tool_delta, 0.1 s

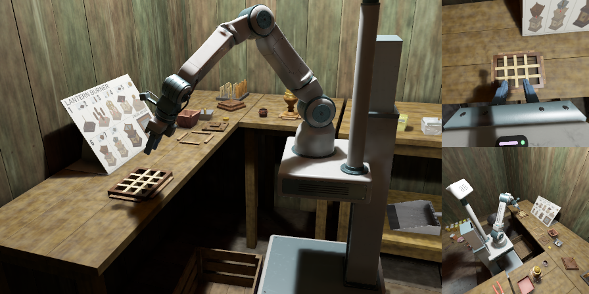R -242 491 1195, -45 88 15, 33 1 95, 33. Base. Camera 637, -1 38 92, 100 4 0

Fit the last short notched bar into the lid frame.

R501501497500500499500 B500500500
